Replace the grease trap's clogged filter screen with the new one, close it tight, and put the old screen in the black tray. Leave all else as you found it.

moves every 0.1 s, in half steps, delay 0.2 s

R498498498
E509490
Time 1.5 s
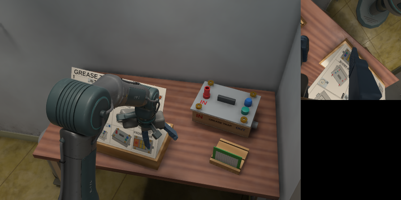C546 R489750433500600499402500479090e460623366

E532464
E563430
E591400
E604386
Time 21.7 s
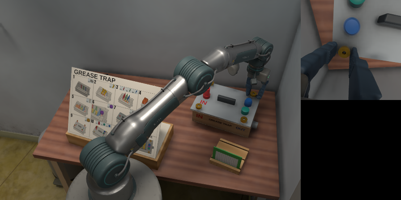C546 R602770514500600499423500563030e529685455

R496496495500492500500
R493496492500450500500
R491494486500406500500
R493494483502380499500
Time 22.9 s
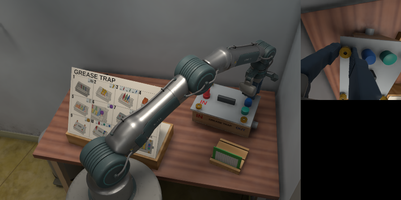C546 R603770508499600500458500409027e530681452

R512496497502382498500
R508496498500424498500
R502496498500468498500
hold
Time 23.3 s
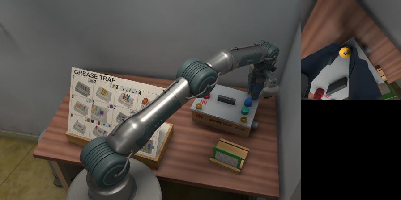C546 R606770508499600500532500405027e531684452

hold
R499496496501500498510
R501494492501500498508
hold
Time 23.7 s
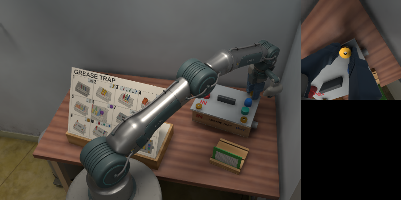C546 R606769508500600500534500406033e531684452

R496498492500510500500
R489500496500550500500
R482498496502594501500
R480496500502620500500
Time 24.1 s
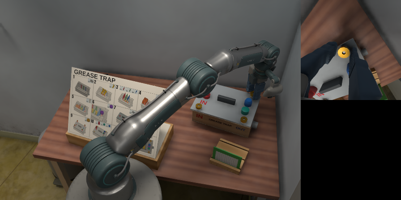C546 R605770507500600500513500401035e531682451

R480494502500624502500
R481496506500626502500
R484498509501626502500
R485498511500626500500
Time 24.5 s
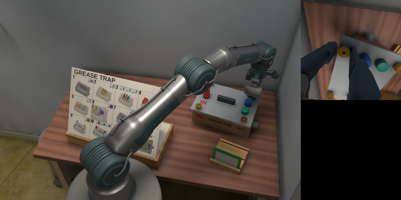C546 R602769508500600500441500419035e529679451

R490496512500624500500
R494496515502624501500
R498496516501626502500
R501498516500626502500
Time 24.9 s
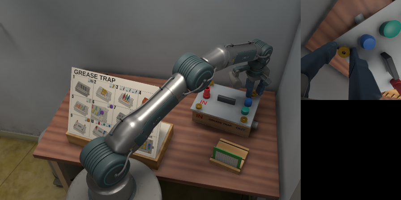C546 R601769512500600500400500505035e528679453

R504498513500618500488
R506496504502576499500
R504496495
R502496493500504500500
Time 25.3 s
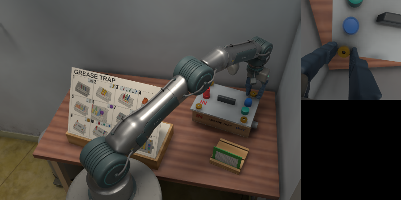C546 R602769514500600500423500564035e529684455

R498496494500492500500
R495498494500452500500
R492496488500406500500
R493496483500380500500
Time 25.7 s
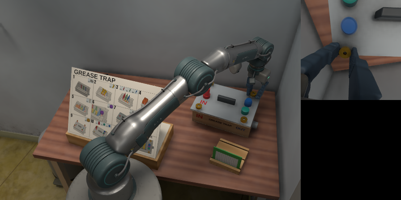C546 R602769513500600500417500556027e529684454

R495496483499374498500
R499496482500374498500
R503496484500374498500
R506496485501376498500
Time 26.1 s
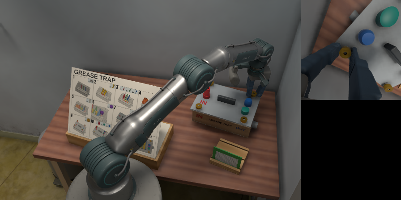C546 R602769510500600500407500464027e529680453

R507496486501376498500
R509496489500374497500
R511496491500374497500
R512496497499374498500
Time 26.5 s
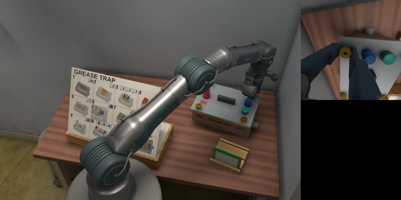C546 R604769508499600500468500405027e530680451

R512496497500382498500
R506496498500424498500
R500496498500468498500
hold
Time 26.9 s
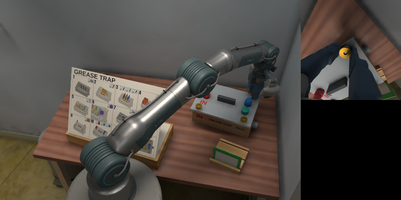C546 R606769508499600500533500406027e531684452

hold
R498496495500500500510
R501496492500500500508
R501496492
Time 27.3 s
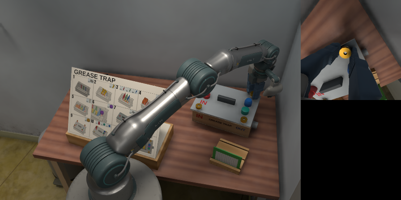C546 R606769508500600500534500406029e531684452

R498496493503508499500
R491496497503548499500
R485496495500592500500
R480498497500616502500
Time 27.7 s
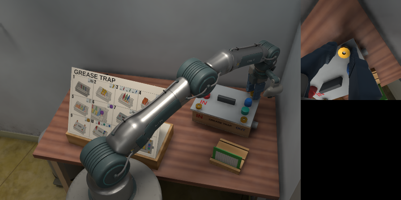C546 R605769507500600501514501401035e531682451

R480498501500620502500
R481496505500620500500
R481496508500620500500
R485496510501620502500
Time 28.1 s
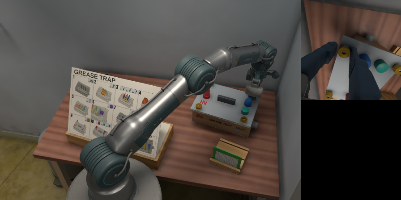C546 R602769508500600500444500417035e529679451

R490496513501620501500
R494498513502620501500
R497498514500612500488
R499496506500574500500
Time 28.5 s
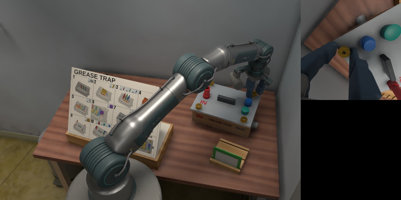C546 R601769511500600500400500497035e528679453

R502496502
R501496496
R497496496500492500500
R498496490500452500500
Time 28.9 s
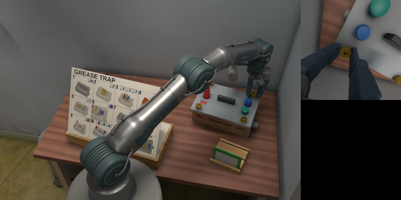C546 R601769512500600500402500519027e529681454

R497496486500408500500
R501496484500384500500
R504496484500382500500
R507496485501380498500
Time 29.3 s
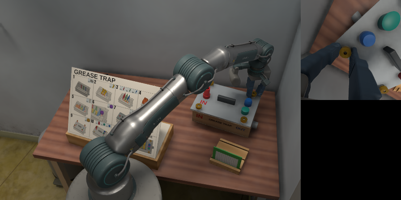C546 R602769510500600500405500468027e529680453

R508496486501380498500
R509496490500380497500
R511496492500380497500
R514496496501380497500
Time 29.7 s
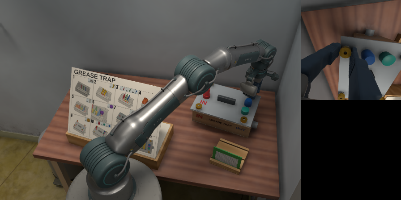C546 R603769508499600500460500408027e530681451

R512496498500386498500
R508496500500426498500
R502496498500470498500
hold
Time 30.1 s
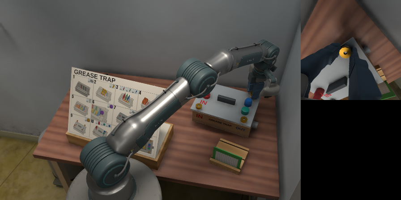C546 R606769508499600500532500405027e532684452

hold
R499496496501500498510
R501496492501500498508
hold
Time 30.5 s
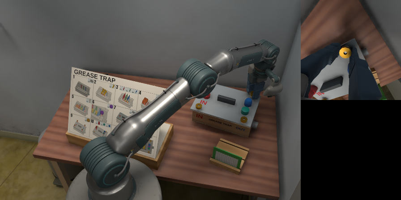C546 R606769508500600500534500406027e531684452

R499498491500510500500
R489498494502548501500
R482498496502590501500
R480496497500614500500
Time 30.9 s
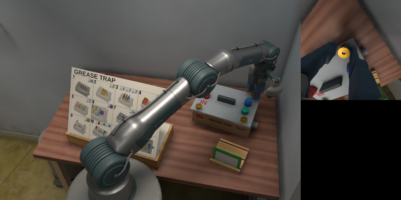C546 R606769507500600500523500403035e531683451

R480496501500620500500
R481498505500620502500
R482496509501620502500
R486496512501620502500
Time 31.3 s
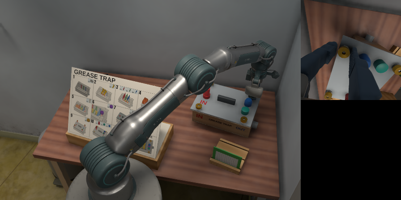C546 R602769508500600500444500417035e529679451

R489496512500620500500
R494496513500620500500
R497496514500612500488
R501498508502574502500
